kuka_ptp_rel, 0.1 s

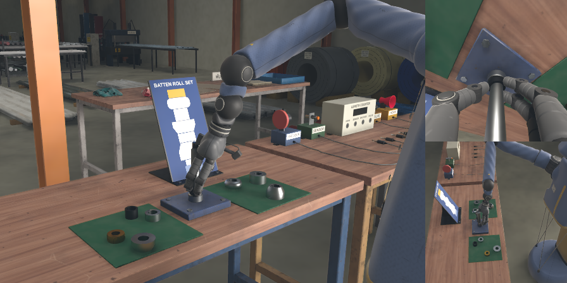R joints 111 37 -123 118 -54 -12 57, 755 -137 61, 33 12 -93, -35 94 0, 23, tips 0 -25 176, 15 22 177, -15 18 176. Torso joints 646. Base. Camera -11 777 508, 59 -76 -25, -79 -61 1

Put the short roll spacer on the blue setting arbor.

PTP_REL {A1 -0.12, A2 -0.08, A3 0.01, A4 0.04, A5 -0.10, A6 -0.23, A7 0.60}
GRIP(7.9)
SET_thumb({thumb_x 0.0, thumb_y -1.2, thumb_z 0.7})
